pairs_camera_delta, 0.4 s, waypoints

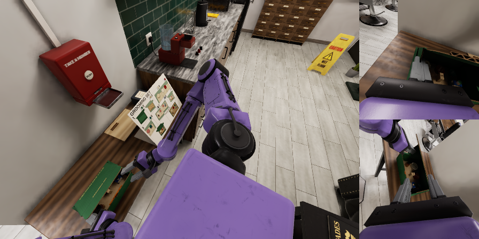R -217 237 585, -81 55 20, -58 -71 -39, 45. L -389 412 584, -87 -3 50, 31 -81 50, 2. Base. Head -59 53. Camera 839, 0 -61 -80

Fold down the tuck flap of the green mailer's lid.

R: position x=-22 y=-3 z=-16 rotation rx=+2.5 ry=-3.2 rz=-2.6 | L: position x=+0 y=+0 z=+0 rotation rx=+0.2 ry=+0.2 rz=+0.0 grip=-2 | base forward=+0 left=+0 turn_left=+0.0
